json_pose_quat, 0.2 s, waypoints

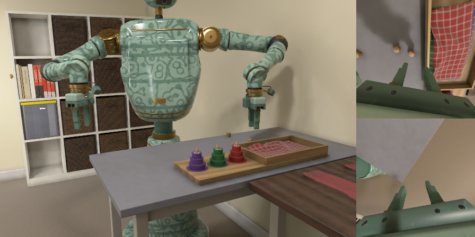R 457 -258 926, 0 -1 -100, 97 -25 0, 50. L 304 406 883, 1 1 -100, 98 21 1, 41. Base. Camera 1509 147 1155, -98 -5 -20, -4 100 -2
{"right": {"position": [0.457, -0.258, 0.926], "rotation": [0.003, 0.792, 0.611, -0.004], "gripper": 0.050}, "left": {"position": [0.304, 0.406, 0.883], "rotation": [0.000, 0.630, 0.776, 0.005], "gripper": 0.041}, "base": [0.000, 0.000, 0.000]}

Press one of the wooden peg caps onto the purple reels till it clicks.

{"left": {"position": [0.289, 0.415, 0.862], "rotation": [-0.003, 0.628, 0.778, 0.003]}}
